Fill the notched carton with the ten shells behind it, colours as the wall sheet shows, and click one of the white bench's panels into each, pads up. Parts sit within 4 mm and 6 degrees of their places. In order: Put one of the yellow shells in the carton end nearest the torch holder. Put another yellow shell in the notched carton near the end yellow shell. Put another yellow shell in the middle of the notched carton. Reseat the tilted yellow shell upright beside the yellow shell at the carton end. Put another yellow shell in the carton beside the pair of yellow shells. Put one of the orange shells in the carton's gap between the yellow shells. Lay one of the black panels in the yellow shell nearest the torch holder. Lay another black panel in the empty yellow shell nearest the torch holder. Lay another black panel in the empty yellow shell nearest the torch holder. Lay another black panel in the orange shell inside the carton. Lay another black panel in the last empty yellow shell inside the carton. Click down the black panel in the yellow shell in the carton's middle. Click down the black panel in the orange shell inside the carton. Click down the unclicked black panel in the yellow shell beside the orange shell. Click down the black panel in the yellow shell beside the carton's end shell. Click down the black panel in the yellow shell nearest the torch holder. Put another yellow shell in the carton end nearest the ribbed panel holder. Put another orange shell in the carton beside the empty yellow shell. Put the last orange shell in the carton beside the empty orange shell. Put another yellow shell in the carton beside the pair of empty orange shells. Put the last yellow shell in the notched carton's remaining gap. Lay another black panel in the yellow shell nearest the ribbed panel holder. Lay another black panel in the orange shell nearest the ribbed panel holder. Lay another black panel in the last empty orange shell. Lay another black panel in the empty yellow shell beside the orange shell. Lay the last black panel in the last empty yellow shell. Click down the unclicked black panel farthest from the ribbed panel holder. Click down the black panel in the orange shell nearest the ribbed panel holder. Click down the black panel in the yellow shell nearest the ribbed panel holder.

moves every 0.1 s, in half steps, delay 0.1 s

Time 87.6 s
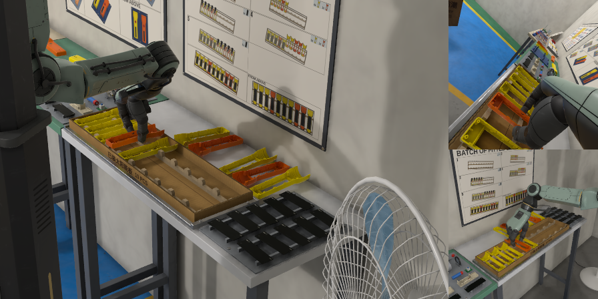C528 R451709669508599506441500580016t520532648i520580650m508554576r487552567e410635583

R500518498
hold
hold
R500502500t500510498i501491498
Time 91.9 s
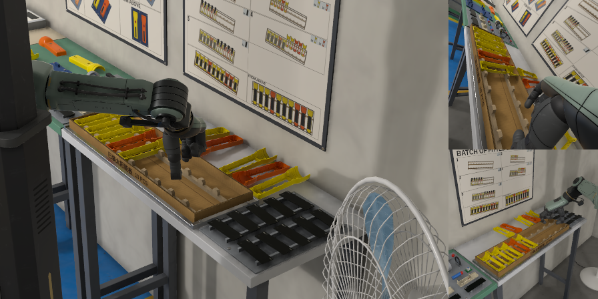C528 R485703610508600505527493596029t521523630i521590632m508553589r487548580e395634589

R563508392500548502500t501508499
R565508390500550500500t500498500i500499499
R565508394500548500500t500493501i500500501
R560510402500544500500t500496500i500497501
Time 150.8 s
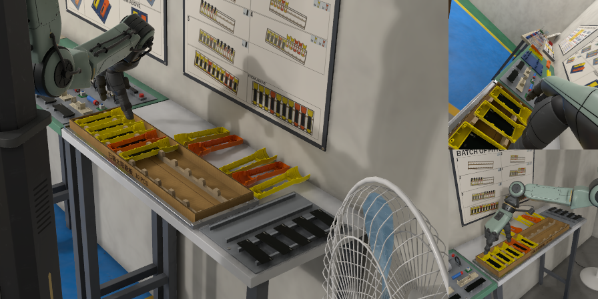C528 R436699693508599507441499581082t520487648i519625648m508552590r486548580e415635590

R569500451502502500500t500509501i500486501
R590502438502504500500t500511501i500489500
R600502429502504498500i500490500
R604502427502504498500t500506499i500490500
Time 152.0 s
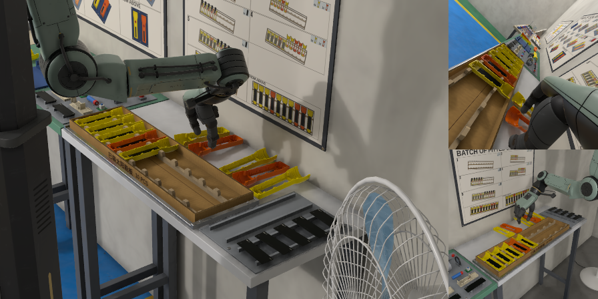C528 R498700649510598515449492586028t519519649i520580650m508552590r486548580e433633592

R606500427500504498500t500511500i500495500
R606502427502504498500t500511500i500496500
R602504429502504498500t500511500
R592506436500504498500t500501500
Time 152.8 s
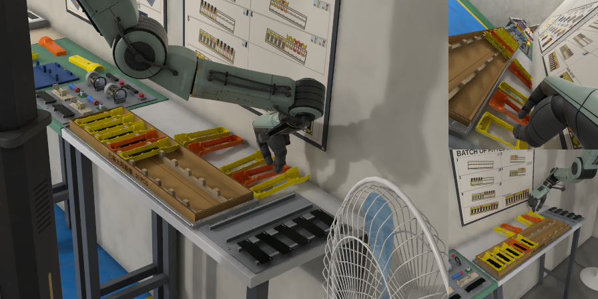C528 R534704624512598517454490588005t520537648i522570650m508553589r487548579e464621587

Rt500502499i500498499
R498500500500500500500t500501500i500501500
Rt500501500
R500504500
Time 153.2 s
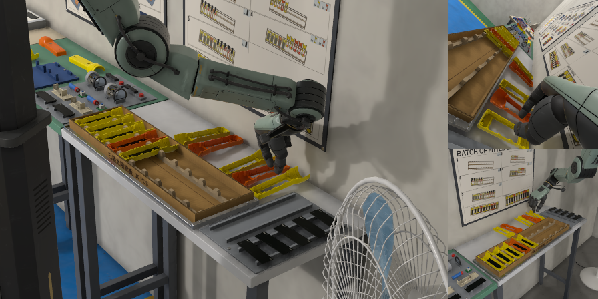C528 R534704625513598517454490588002t520540648i521570650m508552590r487548580e464621587

R500520502
R500538502
R500544502
R502538502
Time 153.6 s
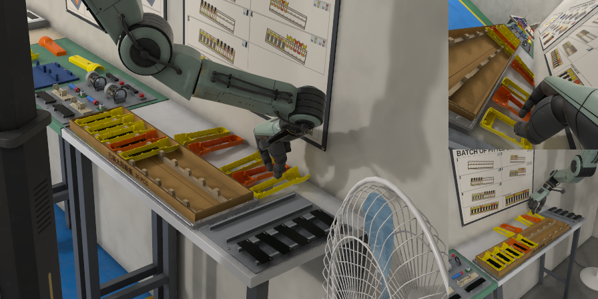C528 R534710625512598517454490588002t520541648i521572650m508552590r487548580e469619588

R502522502
hold
hold
R498500500
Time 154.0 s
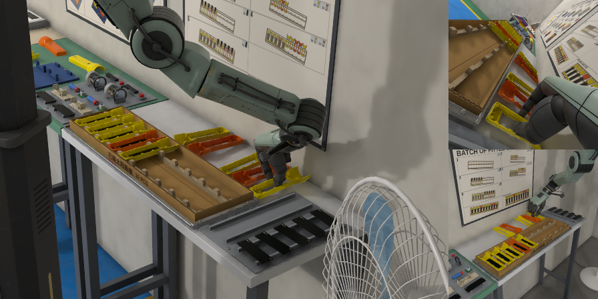C528 R534714625512598517454490588002t520541648i521572650m508552590r487548580e471617588

hold
hold
hold
hold
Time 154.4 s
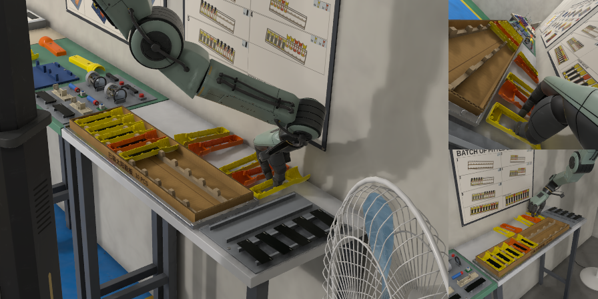C528 R534714625513598517454490588002t520541648i521572650m508552590r487548580e471617588

hold
Rt500504500i500497500
Ri500496500
Ri500496500
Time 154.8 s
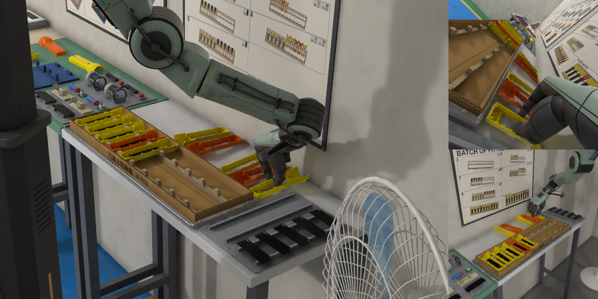C528 R534714625513598517454490588000t520542648i521570650m508552590r487548580e471617588

Rt500504500i501496500
Ri501496500
Rt499504500i500495500
Rt499500500
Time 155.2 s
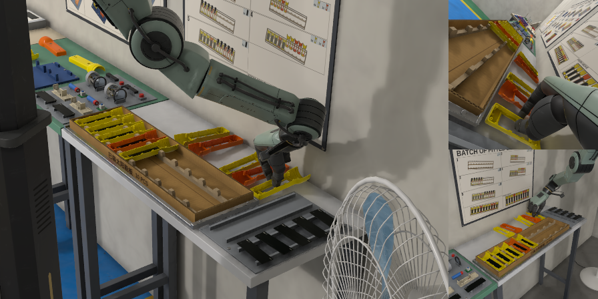C528 R534714625513598517454490588000t520546649i522566650m508552590r487548580e471617588

Rt500503499i500497499m500500499r500500499
Rt501507498i501493497m500499496r500500496
R500498500t501508497i501494497
R500482500t501508498i501493498m500500496r500500496
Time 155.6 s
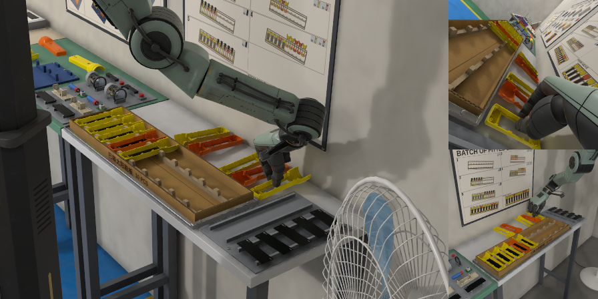C528 R534714625513598517454490588000t519547648i522564650m508552587r487549577e471617588

R500464500m500500496r500500497
R492452495m500500496r500500497
R481444489500500502500i501492497m500500496r500501497
R467450480
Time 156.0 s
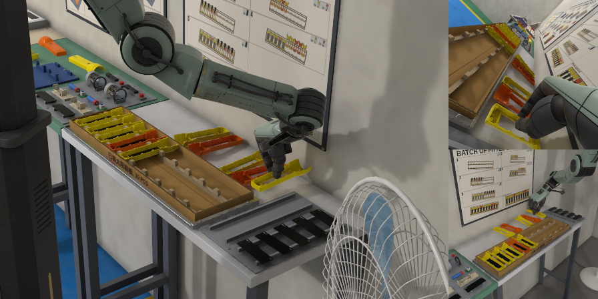C528 R533705624513598517454491588000t519548649i522564650m508552582r487549573e462623587

R437470462498498504500m500500496r500501497
R410492446496496506500
R400500440496496506500m500501497r500501497
R400502440496498506500
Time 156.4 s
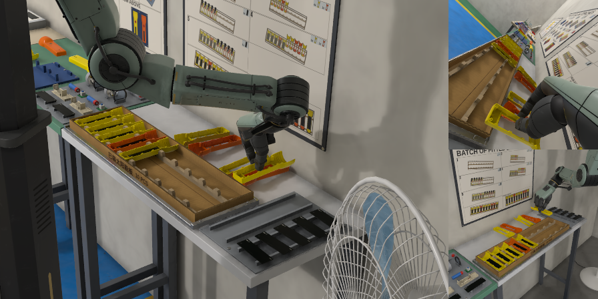C528 R518700615510598516453491588000t519548649i522564650m508552578r487550570e444630584

R404506444494498506500
R419512451494496506500i501493498m500501498r500501499
R448520467
R475524484
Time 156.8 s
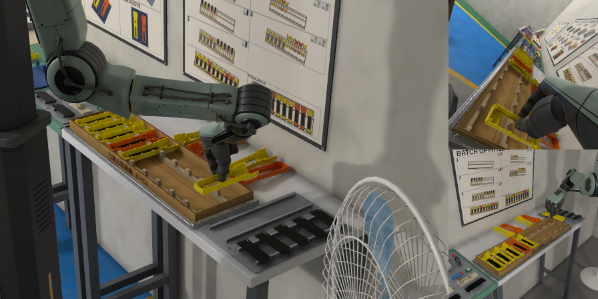C528 R499701604507599513451492587000t519548649i522564650m508554576r486551568e430634583

R490514495
R498504498
hold
hold
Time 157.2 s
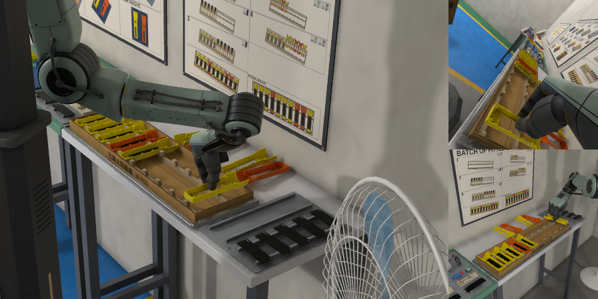C528 R497704603506599513451491587000t519548649i522564650m508554575r486551568e430634583

R500516500498502500500
R502532502498504498500
R502536502498502498500
R500528500
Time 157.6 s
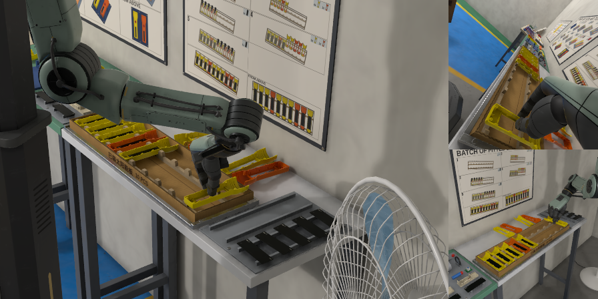C528 R497709603506599512452493588000t519548649i522564650m508554575r486551568e430634583

R498514500
hold
R500500500
hold
R500500500t501505498i501494498
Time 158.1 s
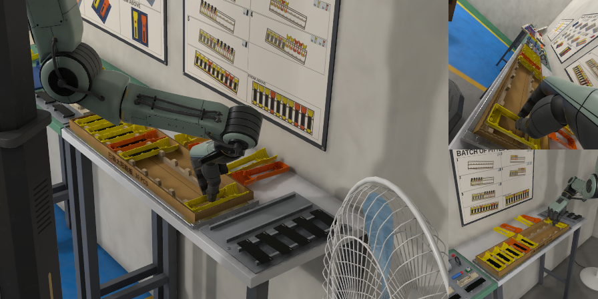C528 R497711603507599511452493588000t519548649i522564650m508554575r486551568e430634583

Rt500502499i500498499
R500502500t500499500i500501500
R500500500
Rt500499500i500501500
R500498500t500499500i500501500
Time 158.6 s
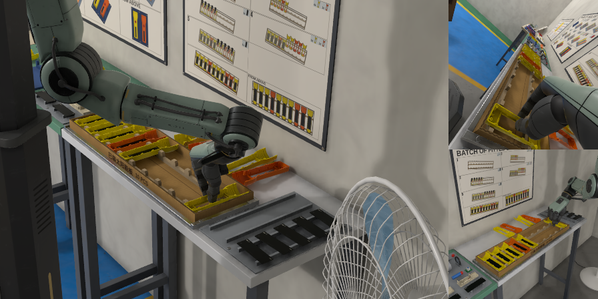C528 R497711603507599511452493588000t519546649i522566651m508554575r486551568e430634583

R500498500t500497500i499503500
R500496500t500494500i499507500m500498503r500499503
R500494500t500491500i499509500m500499505r500498507
R500480500t501489500i499511500m500499510r500497508
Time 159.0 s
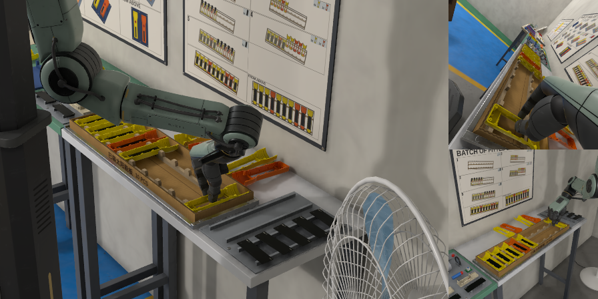C528 R497711603507599511452493588000t519542649i521570650m508553577r487551569e430634583

R502464504t500488500i498511500r500498507
R519456521498498502500t500489500i498511500m500500504r500499505
R541458543496492502500t500494500m500500503r500500503
R562474564494488504500t500497500m500500503
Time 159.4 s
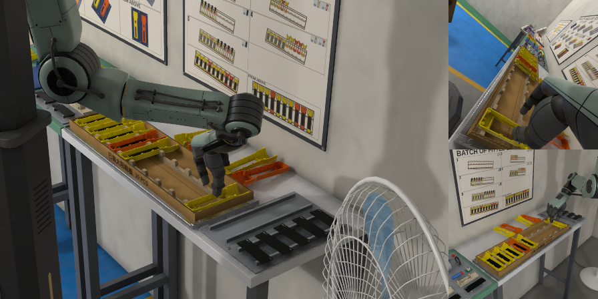C528 R500703606506599510451494587021t519528649i520584650m508552585r487548578e434633584

R571490576492488505500r500500501
R575496579492488505500m500500502
R575496579492488505500
R567498572492488503500
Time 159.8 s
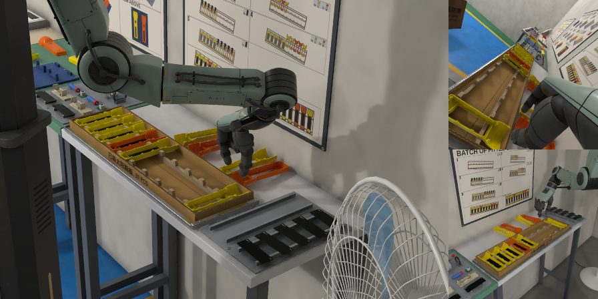C528 R515701622502600504443497582023t519527649i519586650m508552589r487548580e455626591

R556502561494490502500
R539512542498494500500
R524518523500498498500
R509514509
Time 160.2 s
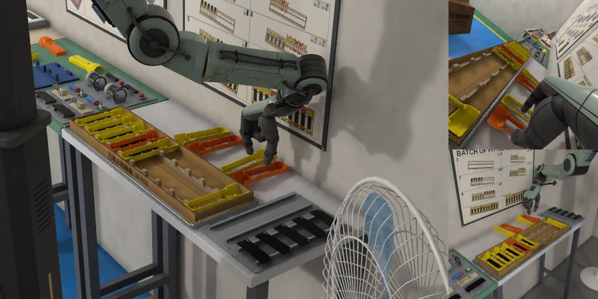C528 R526702634499600500438500578023t519527649i519586650m508552589r487548580e471617597

R502504502
R498502498500500500500
hold
hold
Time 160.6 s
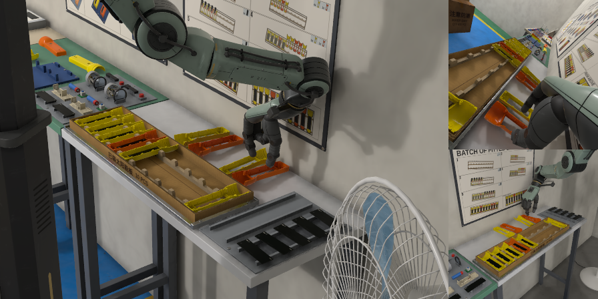C528 R527704634500600500438500578023t519527649i519586650m508552589r487548580e471616598

R500518502502500498500
R500538502
R500544502502498498500
R502536504
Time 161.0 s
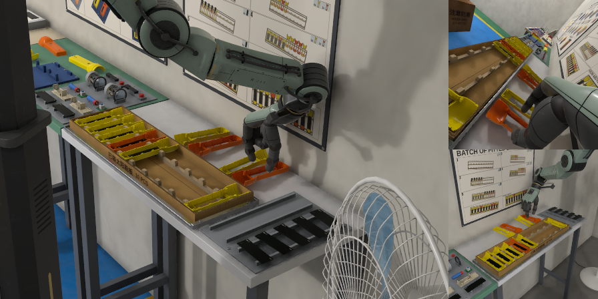C528 R527709634500600501438500578023t519527649i519586650m508552589r487548580e475613598

R500522502
R500506500500500498500
hold
hold
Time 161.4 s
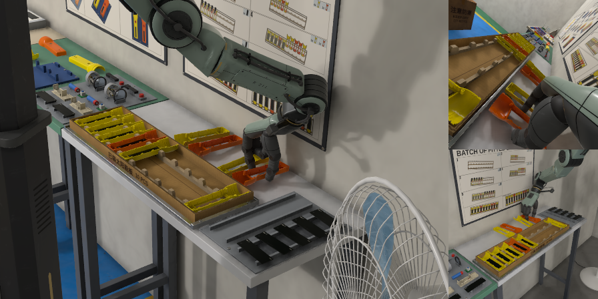C528 R527713635502600501437500578023t519527649i519586650m508552589r487548580e477611599

Rt500502500i500496500
Rt500505500i501493500
Rt500505500i501493500
R500500500t500505500i501493500
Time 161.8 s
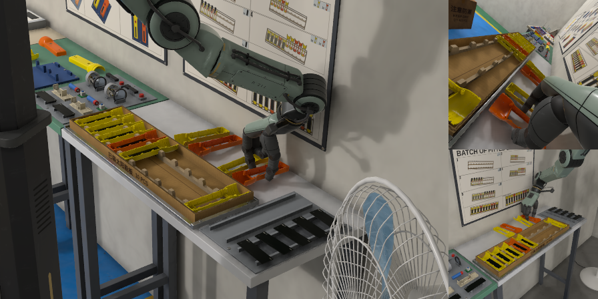C528 R527713635502600501437500578019t519529649i520582651m508552589r487548580e477612599

Rt500503499i500495498
Rt500507498i501490497m500500498r500501497
Rt501513497i502487496m500500496r500500496
hold
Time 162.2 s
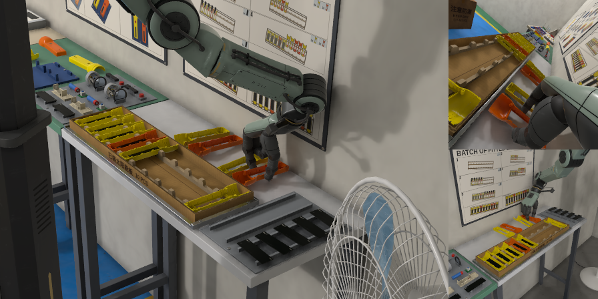C528 R527713635502600501437500578017t519530649i520579650m508552588r487549578e477611599

R500496500m500500496r500500497
R500478500m500500496r500500497
R500458500500502500500m500500496r500500497
R496452498500508500500m500500496r500501497
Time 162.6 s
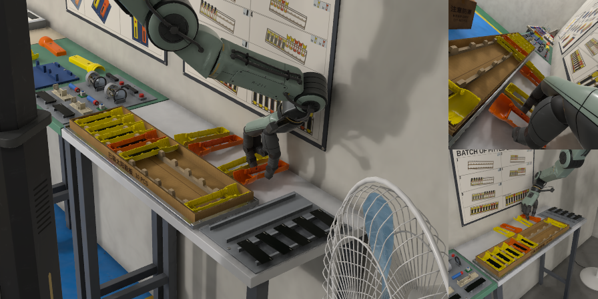C528 R527710635502600501437500578016t519531648i520579650m508552583r487548574e473615598

R492454497500516500500m500500496r500501497
R490456495500520500500
R485470491502534500500m500501497r500501497
R479488487502552500500
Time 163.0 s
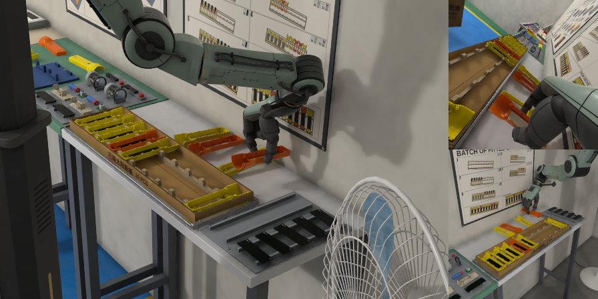C528 R526700634503600501448501586016t519531648i520579650m508552578r487549570e460623594

R473500484500564500500
R471502482500572498500t502512497m500501499r500502499
R469502482502578498500
R469502482502580498500
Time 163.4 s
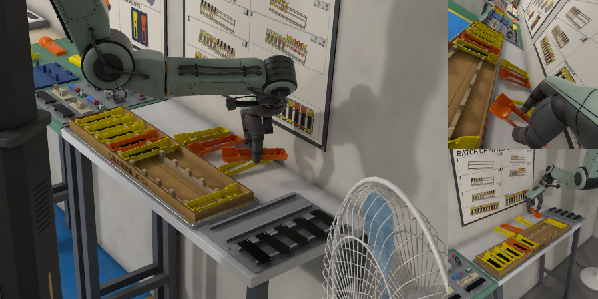C528 R520699630503600500496500600016t520531648i520579650m508554576r486551568e437632589

R469502482500578496500
R471502482500574496500
R475500484500568496500
R477500485498560498500
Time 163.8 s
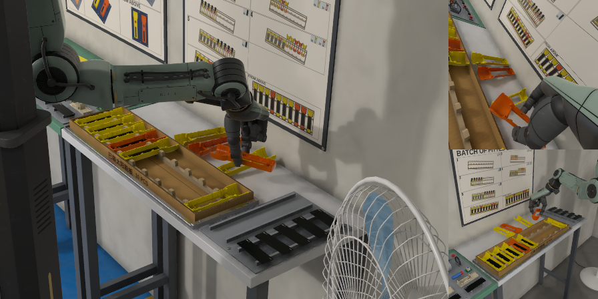C528 R514699626504600498551500586016t520531648i520579650m508554576r486552568e414635586

R479502487498554498500
R481502489498552498500
R483502489498550498500
R483502489498546498500
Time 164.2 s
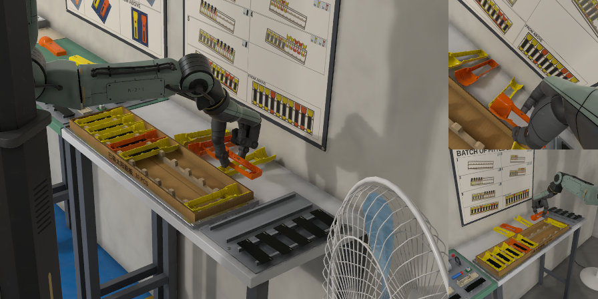C528 R510700623503600495581500558016t520531648i520579650m508554576r486552568e402635583

R483502491498544498500
R483500491498544498500
R483500491500544498500
R483502489500544500500
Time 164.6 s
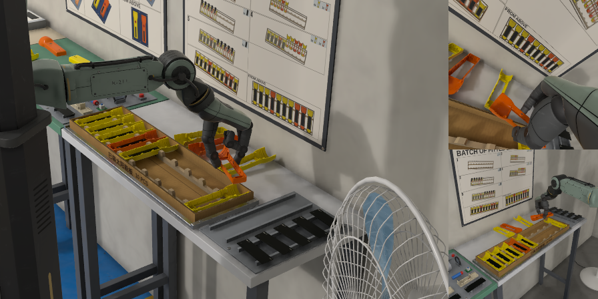C528 R506699621502600493596500527016t520531648i520579650m508554576r486552568e397634579

R483502489498546500500
R485498489498548500500
R483500489498550500500
R481500489498552500500
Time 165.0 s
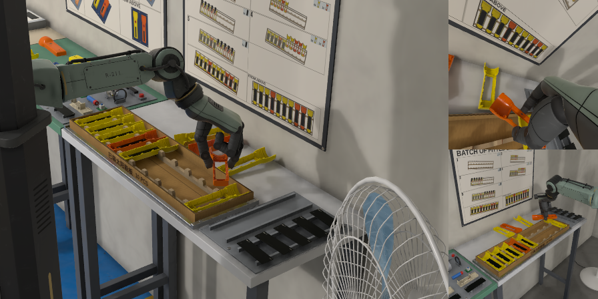C528 R502700618500600493600500492016t520531648i520579650m508554576r486552568e398634577

R479502487498560502500
R477502483498568502500
R475502482496570502500
R475506484496570504500
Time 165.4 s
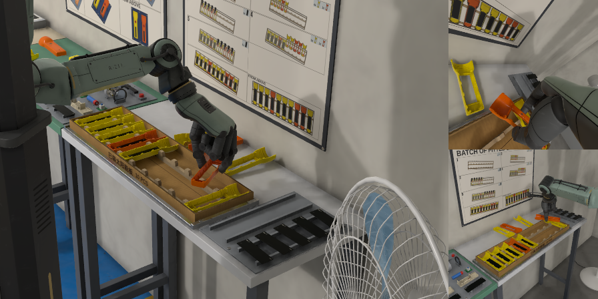C528 R497700615497600493585499448016t520531648i520579650m508554576r486552568e404635579

R481512487498558504500
R488522493498536504500
R492522497498518504500
hold
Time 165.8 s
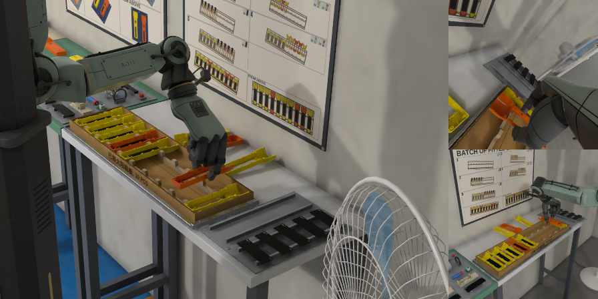C528 R494703612493600494561499421016t520531648i520579650m508554576r486552568e410635583

hold
hold
R500518498502500502500
R502534498502498504500
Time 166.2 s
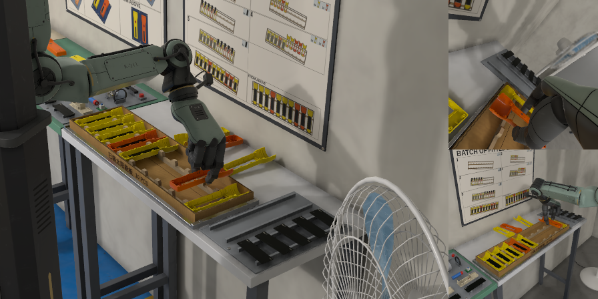C528 R493704612492599494560500420016t520531648i520579650m508554576r486552568e410635584

R500534498
R500526500
R500516500
hold
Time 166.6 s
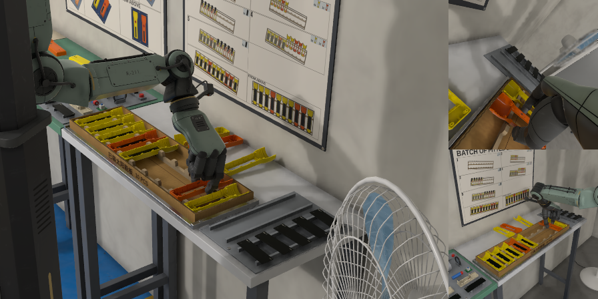C528 R493711612490599494561501421016t520531648i520579650m508554576r486552568e411635585

hold
hold
Rt501506499i501494499
R500502500t501500500i500499500
Rt500499500i500501500
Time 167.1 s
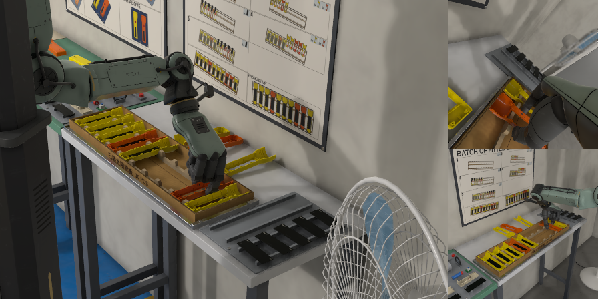C528 R493711612491599494561501421017t520531648i520580650m508554576r486552568e411635585

R498498500
Rt500499500i500501500
R500498500
Rt500497500i500502500
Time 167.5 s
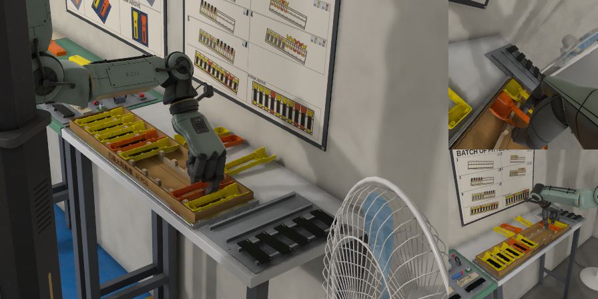C528 R493711612491599494561501421020t520529648i520582650m508554576r486552568e411635584

R500492500
R500476500i500503500
R500460504500496500500t499500500m500499503r500499503
R501458516500476500500m500498508r500497507
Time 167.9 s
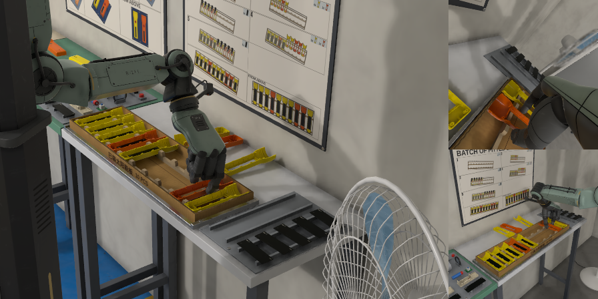C528 R493707612491599494561501421024t520526648i520584650m508554576r486552568e410635584

R502464530500454500500m500498509r500497508
R505478542502436498500i499500500m500499508r500498507
R505492546504426498500m499501506r500499505
R503498548504424498500m500500503
